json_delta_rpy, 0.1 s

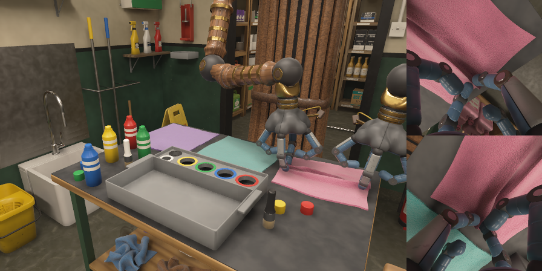R 429 179 21, 1 12 -99, 100 0 1, 1, tips 0 1 171, 34 0 132, 1 22 180, -34 0 132. L 428 392 25, 9 -13 -99, -100 1 -9, 5, tips 0 8 175, 35 0 132, 0 -16 178, -34 0 132. Base. Camera 1231 398 428, -77 -52 -37, -56 83 0

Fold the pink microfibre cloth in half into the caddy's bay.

{"right": {"grip": 0.00}, "left": {"grip": 0.09, "thumb": {"thumb_x": 0.0, "thumb_y": 3.9, "thumb_z": 0.2}}}
